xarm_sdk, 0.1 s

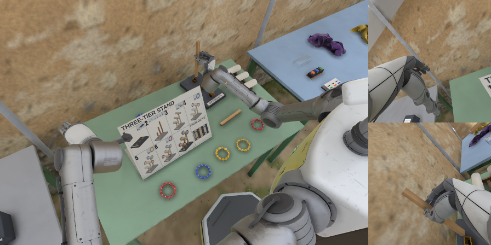R 784 -385 204, 98 -15 -13, -15 -99 -2, 11, tips 17 39 133, 25 65 135, 7 66 135, -11 66 132. L 681 381 376, 37 0 -93, -93 0 -37, 104, tips 9 10 133, 25 -112 135, 6 -113 135, -11 -113 131. Base. Camera 217 466 1038, 33 -45 -83, -77 -64 4
right.set_servo_cartesian([783.6, -384.8, 204.4, -172.2, -82.4, -16.4])
right.set_gripper_position(88)
right.move_thumb(16.7, 38.6, 132.7)
right.move_index(24.6, 65.4, 134.9)
right.move_middle(6.7, 65.7, 135.0)
right.move_ring(-10.8, 65.6, 132.1)
left.set_servo_cartesian([680.8, 381.0, 376.4, -158.0, 0.0, -90.1])
left.set_gripper_position(850)
left.move_thumb(8.8, 9.9, 133.1)
left.move_index(24.9, -112.5, 134.8)
left.move_middle(6.5, -112.5, 135.3)
left.move_ring(-11.4, -113.1, 131.3)
base.move(0.0, 0.0, 0.0)

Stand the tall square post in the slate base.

right.set_servo_cartesian([783.4, -384.4, 201.7, -171.8, -82.2, -16.7])
right.set_gripper_position(0)
right.move_thumb(17.8, 57.1, 125.4)
right.move_index(23.1, 53.3, 130.7)
right.move_middle(6.7, 59.3, 132.9)
right.move_ring(-10.8, 63.7, 131.7)
left.set_servo_cartesian([681.0, 381.0, 376.3, -158.0, 0.0, -90.1])
base.move(0.2, -0.1, 0.0)
